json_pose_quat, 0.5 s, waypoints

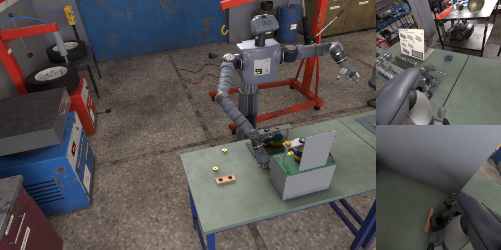R 713 -165 6, 0 27 -96, 100 -3 -1, 28, tips 16 17 107, 16 77 108, 6 44 74, -10 41 66, -22 39 59. L 464 419 356, 28 -20 -94, -57 -82 1, 30, tips 16 -16 107, 16 -78 108, 6 -43 74, -10 -40 66, -22 -39 59. Base. Camera 1788 -723 1230, -80 7 -60, 15 98 -9
{"right": {"position": [0.713, -0.165, 0.006], "rotation": [0.097, -0.712, -0.689, -0.096], "gripper": 0.028, "thumb": [0.016, 0.017, 0.107], "index": [0.016, 0.077, 0.108], "middle": [0.006, 0.044, 0.074], "ring": [-0.010, 0.041, 0.066], "little": [-0.022, 0.039, 0.059]}, "left": {"position": [0.464, 0.419, 0.356], "rotation": [0.055, 0.940, -0.294, 0.165], "gripper": 0.030, "thumb": [0.016, -0.016, 0.107], "index": [0.016, -0.078, 0.108], "middle": [0.006, -0.043, 0.074], "ring": [-0.010, -0.040, 0.066], "little": [-0.022, -0.039, 0.059]}, "base": [0.000, 0.000, 0.000]}

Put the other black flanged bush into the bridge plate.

{"right": {"position": [0.713, -0.166, 0.005], "rotation": [0.096, -0.712, -0.689, -0.096], "gripper": 0.010, "thumb": [0.017, 0.030, 0.107], "index": [0.017, 0.064, 0.108], "little": [-0.021, 0.039, 0.058]}, "left": {"thumb": [0.016, -0.015, 0.107], "index": [0.016, -0.079, 0.108]}}
